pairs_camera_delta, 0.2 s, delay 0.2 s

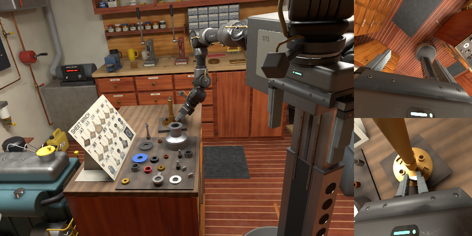R 7 1 1605, -52 62 59, 39 -44 81, 20. L 196 28 420, 9 89 44, -39 -38 84, 110. Base. Camera 771, -9 -89 -44

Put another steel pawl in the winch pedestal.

R: position x=+1 y=+6 z=+2 grip=-8 | L: position x=+0 y=+0 z=+0 | base forward=+0 left=+0 turn_left=+0.0
